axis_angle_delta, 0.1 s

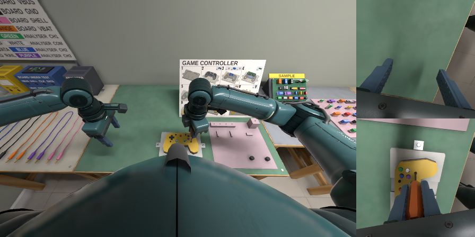R 363 -63 116, 1 -1 -100, -95 -30 0, 19. L 349 256 128, 0 0 -100, -100 2 0, 74. Base. Head 0 52. Camera 105 0 535, 62 0 -78, -1 -100 0

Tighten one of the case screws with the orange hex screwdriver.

right position: 0.0 0.0 -0.2; rotation: 0.01 0.00 -1.00 5.8; gripper: 0.0
left position: 0.0 0.0 0.0
base: 0.0 0.0 0.0
